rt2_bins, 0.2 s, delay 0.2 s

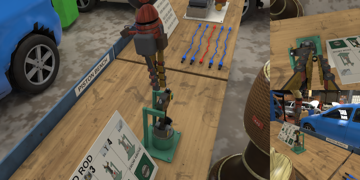R 630 -55 353, -10 12 -99, 73 68 1, 11. Base. Camera 845 473 814, -20 -73 -65, -95 30 -5

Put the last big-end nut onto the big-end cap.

0 127 128 124 129 127 133 248 128 128 128
